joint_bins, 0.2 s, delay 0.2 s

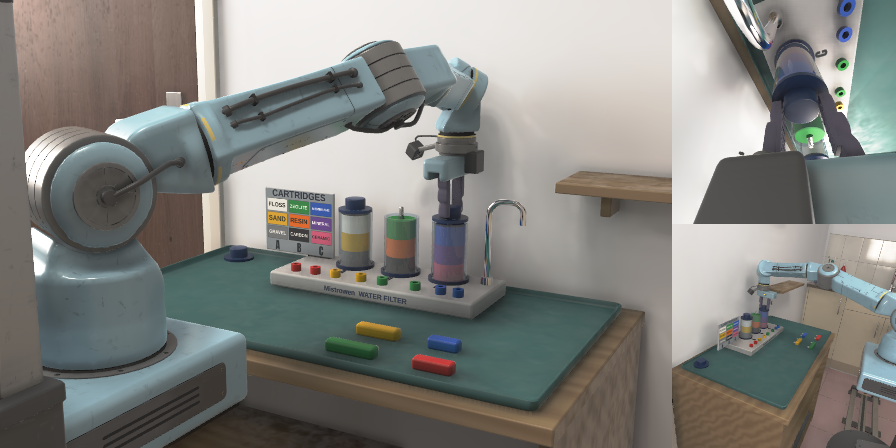R joints 25 75 60 41 152 -99 -45, 761 -110 159, 1 0 -100, -100 7 -1, 35. Torso joints 538. Base. Camera -558 -664 445, 84 50 -22, 51 -86 0

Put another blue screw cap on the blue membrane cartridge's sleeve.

127 129 128 125 129 126 128 102 128 128 128 128
